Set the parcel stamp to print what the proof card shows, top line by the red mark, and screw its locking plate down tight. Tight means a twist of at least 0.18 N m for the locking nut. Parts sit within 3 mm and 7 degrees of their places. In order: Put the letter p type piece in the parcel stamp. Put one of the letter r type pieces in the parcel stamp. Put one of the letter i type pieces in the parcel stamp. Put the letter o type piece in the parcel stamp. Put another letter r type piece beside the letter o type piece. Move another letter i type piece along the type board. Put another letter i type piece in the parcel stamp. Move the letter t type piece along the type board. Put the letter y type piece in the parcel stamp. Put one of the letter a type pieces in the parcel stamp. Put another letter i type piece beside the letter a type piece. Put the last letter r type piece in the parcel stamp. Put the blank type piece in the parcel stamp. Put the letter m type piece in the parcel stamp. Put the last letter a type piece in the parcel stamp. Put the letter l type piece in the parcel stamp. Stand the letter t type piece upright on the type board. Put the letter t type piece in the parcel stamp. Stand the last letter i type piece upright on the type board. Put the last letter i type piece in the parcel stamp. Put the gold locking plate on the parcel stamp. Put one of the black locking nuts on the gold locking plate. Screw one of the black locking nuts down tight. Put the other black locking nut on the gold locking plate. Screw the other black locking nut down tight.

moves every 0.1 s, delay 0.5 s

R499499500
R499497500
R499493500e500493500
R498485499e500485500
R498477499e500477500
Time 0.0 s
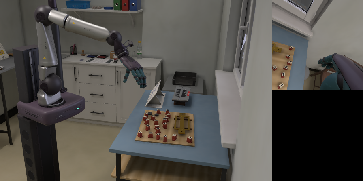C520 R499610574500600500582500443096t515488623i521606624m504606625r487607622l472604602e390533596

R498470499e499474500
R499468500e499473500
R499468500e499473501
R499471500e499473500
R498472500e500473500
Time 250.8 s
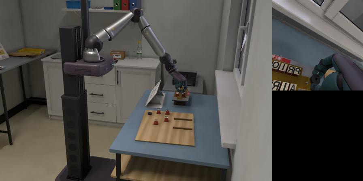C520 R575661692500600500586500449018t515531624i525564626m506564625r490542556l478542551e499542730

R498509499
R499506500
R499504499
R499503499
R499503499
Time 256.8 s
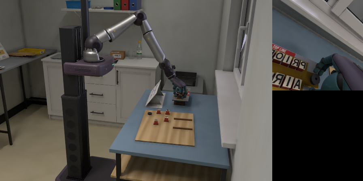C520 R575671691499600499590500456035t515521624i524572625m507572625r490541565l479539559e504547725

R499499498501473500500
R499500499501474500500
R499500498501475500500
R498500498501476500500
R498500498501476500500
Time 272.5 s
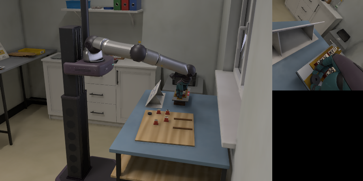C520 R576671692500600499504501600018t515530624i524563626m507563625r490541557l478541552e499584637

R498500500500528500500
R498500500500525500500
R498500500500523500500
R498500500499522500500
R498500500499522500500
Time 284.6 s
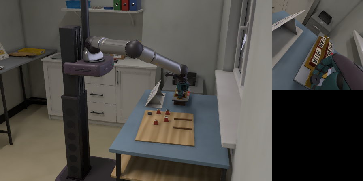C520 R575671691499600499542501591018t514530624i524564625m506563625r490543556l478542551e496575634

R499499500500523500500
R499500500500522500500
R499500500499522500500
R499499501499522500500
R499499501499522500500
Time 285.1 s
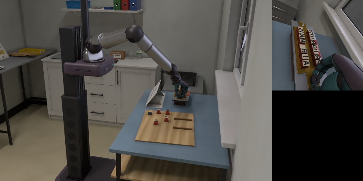C520 R575671691500600500583500556018t514530624i524564625m506563625r490543556l478542551e500555646

R499499501499522500500
R499500501499522500500
R499500500499522500500
R499500500499523500500
R499499500499523500500
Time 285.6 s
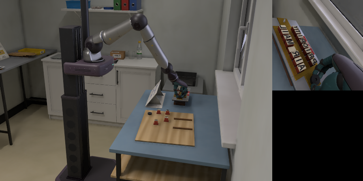C520 R575671691500600501596500529018t514530624i524564625m506563625r490543556l478542551e504545663

R499499501499522500500
R499499501500521500500
R499500500500520500500
R499500500500519500500
R499500500499518500500
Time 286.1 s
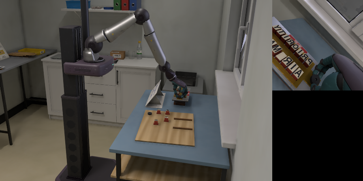C520 R575671691500600500600500496018t515530624i524564625m506563625r490543556l478542551e507540688

R499499500499518500500
R499499500499518500500
R499499500500517500500
R499500500500517500500
R499500500500518500500
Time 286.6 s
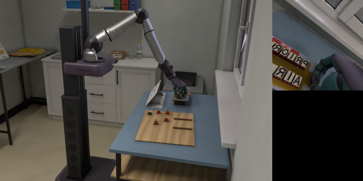C520 R575671692500600501593500463018t515530624i524564625m506563625r490543556l478542551e506544717

R499499500499519500500t504517495i498491498m500493498
R500499500499520500500
R500499500499523500500
R500499500500528500500
R500499500500535500500
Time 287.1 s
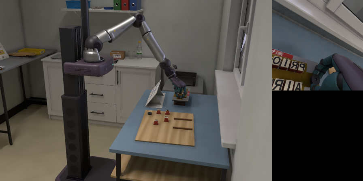C520 R575671692500600501580501440018t515530624i524564625m506563625r490543556l478542551e500555740

R500500500500542500500
R500500500499548500500
R500500500499552500500
R500499500500553500500e524530473
R500499499500553500500
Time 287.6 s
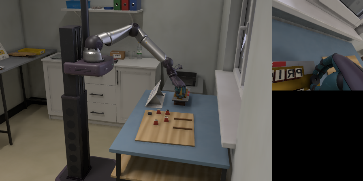C520 R575671692500600500555501417018t515530624i523564625m506563625r490543556l478542551e493576756

R500500499500552500500
R500499499500550500500
R500499499501549500500
R500499498501547500500
R499499498501543500500i498489496m500492497
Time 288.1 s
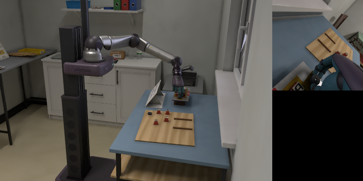C520 R575671692500600500487500401018t515531624i523564625m506564626r490543556l478542551e499592750

R499499498501530500500
R499499498502516500500
hold
R499499498501502500500
hold
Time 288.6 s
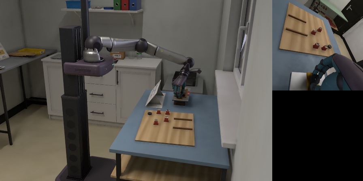C520 R575671692500600499424499435018t516531624i524565626m506564626r490543556l478542551e512595728

hold
Rt502516495
Rt501508498i499495499m500496499
R499498499t501500500i500500501m500499500
R499498499500490500500t500498500i500502500m500502500
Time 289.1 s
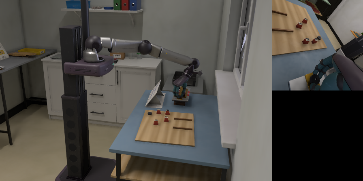C520 R576671692500600500413500451018t516531624i523565625m506563625r490543556l478542551e515595722

R499498499500472499500t501496500i500504500m500504500e485497538
R498499500500455499500t500493500i500507499m500508499r500499502l500499501
R498498501500445500500t500493500i500505500m500508499r500497503l501498504e463495567
R498497500500440500500t499496500m500505500r500498506l500499503
R498497499499436500500m500501500r500499504l501498505
R498498499499434499500r500500503l500500503e459484551
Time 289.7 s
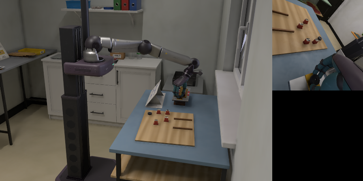C520 R576671692500600500419500442024t516528624i523567625m506566626r490543556l478542551e513594726

R497499499499433499500r500500502l500500503
R497498499498436499500r500500502l500500502
R497498499498443499500r500500502
R497499499499452499500r500500502
R498499499499462499500r500500502l501500501
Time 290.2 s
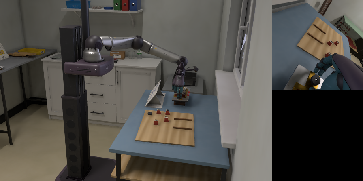C520 R576671692500600502492502400035t515522624i523572625m506572625r490540562l478540556e498590752

R498499499500469499500r500500502
R498499500500474499500
R498498500500477499500l500499501
R499498500500478500500
R499498500500478500500
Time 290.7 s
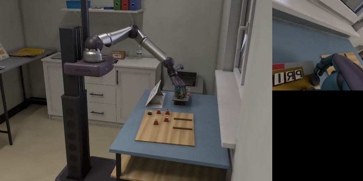C520 R575671692499600501566501425035t515522624i523572625m506572625r490540565l478540558e496567751

R500498499500477500500
R500498500501477499500
R500498500501476499500
R500498500501475499500
R499498499501473500500
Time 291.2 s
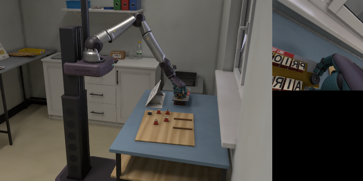C520 R575671692499600500587501450035t515522624i523572625m506572625r490540566l479539560e503550732

R499498499501472500500
R499499498501471500500
R499499499501471500500
R499500498501472500500
R498500499501473500500
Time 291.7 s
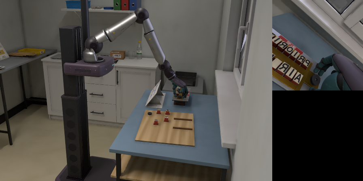C520 R575671692500600499599500483035t515522624i523572625m506572625r490540566l479539560e507541701

R498500498501473500500
R499500498501472500500
R499500498501471500500
R499500498501469501500
R498500498501466501500e485552453
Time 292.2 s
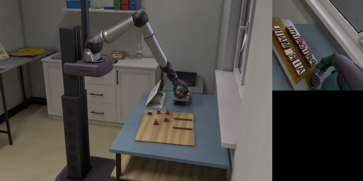C520 R575670692500600499596500529035t515522624i523572625m506572625r490540566l479539560e504545665

R499500498501458501500
R499500499501448500500
R499500500501438500500
R499501500501432500500m501500500
R498501502500429501500m501502501
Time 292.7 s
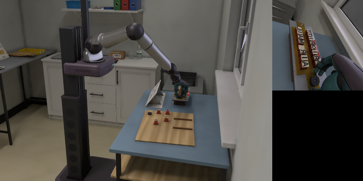C520 R575670692500600499577500564035t515522624i523572625m506572625r490540566l479539560e498557644

R498501503500429501500
R498499503500431501500
R497499503500435501500m500501500
R497499503499449501500
R498498502499469501500
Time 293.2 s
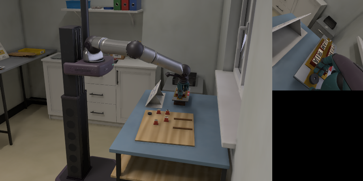C520 R576671691501600500495500600035t515522624i523572625m506571625r490540566l479539560e502585641

hold
hold
hold
hold
hold
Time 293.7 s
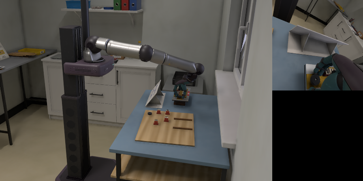C520 R576671692500600501422500563035t515522624i523572625m506572625r490540566l479539560e516593667

hold
R499499501
hold
hold
hold
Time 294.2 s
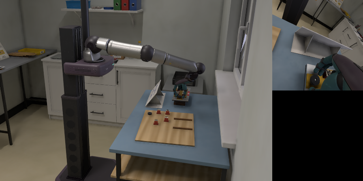C520 R576671692500600500420500560035t515522624i523572625m506572625r490540566l479539560e516594670

hold
Rt500512500i500488500m500488500
R498500499
Rt500511500i500489500m500488500
Rt500503499i500498499m500500499
Rt501511496i499496497m500498497r500500497l500501498
Rt502518493i498493496m500495495l501500497
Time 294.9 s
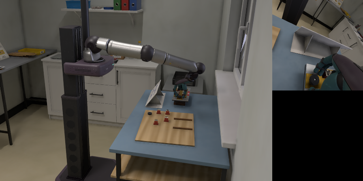C520 R576671692500600500420500560035t515522624i523572625m506572625r490540566l479539560e517594670

Rt501511496i499494498m500496498
R498499500r500500497l501501497
R498499500500508500500l501500497
R498500499500523500500r500500497
R498500499500538499500r500500497l500500498e483491449
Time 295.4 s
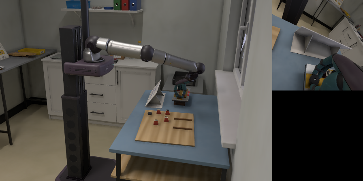C520 R576671692500600500420500560020t515530624i524565625m506564625r490540564l479539558e517594670

R498499499500548499500t503511497l500500498
R498499499501553499500t504513497i498493498r499501497
R498499499501557500500t504515496i498492498m500495498l500501498
R498499500501561500500t504516496
R498499500501563499500r500501499
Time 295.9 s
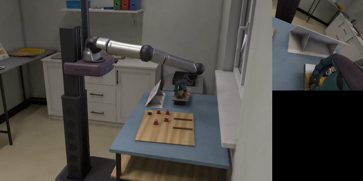C520 R576671692500600499430500571019t514530623i524565625m506564625r491540560l480539554e516593667

R497499500501562499500l500501499e471463468
R497499501501557499500
R497499501501549499500i499491497r500501499
R498500502501541499500
R498500502500534499500
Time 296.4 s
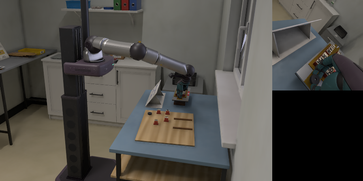C520 R576671692499600499503501600019t515530624i524564625m507563624r490541557l479540552e503585642

R498499501500530500500
R498499501500527500500
R498499501500525500500
R499499501499524500500
R499499502499523500500
